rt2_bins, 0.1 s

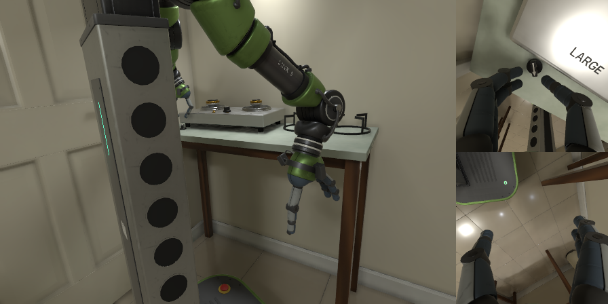R 193 -238 751, 25 0 -97, 97 0 25, 126, tips 0 -75 146, 12 74 147, -12 74 147. L 264 632 894, -8 7 -99, 74 -66 -10, 30, tips 0 24 145, 12 -23 147, -12 -23 147. Base. Camera -250 -578 1056, 52 81 -28, 83 -56 -6

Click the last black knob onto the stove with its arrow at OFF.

0 128 128 128 128 128 128 0 128 128 128 128 128 128 128 128 128 128 128 120 127 128 128 195 128 128 128 128 128 128 128 128 128 128 128 128
